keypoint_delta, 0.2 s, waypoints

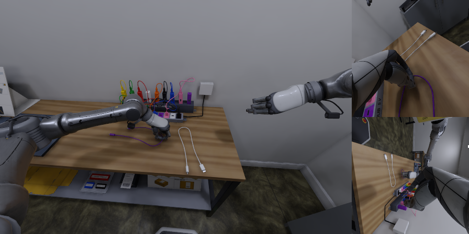R 305 313 391, -32 67 67, -90 0 -43, 15, tips 15 28 134, 17 73 136, 7 47 80, -11 43 71. L -73 531 415, 0 100 -1, -100 0 4, 0, tips 19 -47 123, 19 -59 124, 7 -48 69, -11 -46 62. Base. Head 4 42. Camera 555, 0 67 74, 100 0 0

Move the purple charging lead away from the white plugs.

R500500500495500498504500502t500500500i500500500m500499500r500500499 L518515496495500501504500501t501493497i501506497m500500501r500500500 B500500500 E500500
